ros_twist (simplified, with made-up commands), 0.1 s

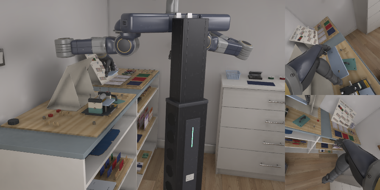R 390 -300 278, -1 0 -100, 94 35 -1, 96, tips 15 -25 115, 21 119 116, 4 119 117, -13 120 113, -28 116 93. L 524 125 200, -2 -9 -100, -77 64 -4, 96, tips 15 18 120, 22 -113 121, 4 -112 122, -12 -107 122, -28 -103 103. Base. Camera -1162 776 569, 85 -45 -27, -46 -89 1

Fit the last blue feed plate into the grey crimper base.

right_twist: {linear: {x: -0.002, y: 0.005, z: 0.002}, angular: {x: 0.00, y: 0.00, z: 0.00}}
right_gripper: {position: 0.096}
right_thumb: {thumb_x: 0.000, thumb_y: 0.000, thumb_z: 0.000}
right_index: {index_x: 0.000, index_y: 0.000, index_z: 0.000}
right_middle: {middle_x: 0.000, middle_y: 0.000, middle_z: 0.000}
right_ring: {ring_x: 0.000, ring_y: 0.000, ring_z: 0.000}
right_little: {little_x: 0.000, little_y: 0.000, little_z: 0.000}
left_twist: {linear: {x: -0.081, y: 0.235, z: -0.091}, angular: {x: -0.15, y: 0.07, z: -0.04}}
left_gripper: {position: 0.096}
left_thumb: {thumb_x: 0.000, thumb_y: 0.000, thumb_z: 0.000}
left_index: {index_x: 0.000, index_y: 0.000, index_z: 0.000}
left_middle: {middle_x: 0.000, middle_y: 0.000, middle_z: 0.000}
left_ring: {ring_x: 0.000, ring_y: 0.000, ring_z: 0.000}
left_little: {little_x: 0.000, little_y: 0.000, little_z: 0.000}
cmd_vel: {linear: {x: 0.000, y: 0.000}, angular: {z: 0.00}}
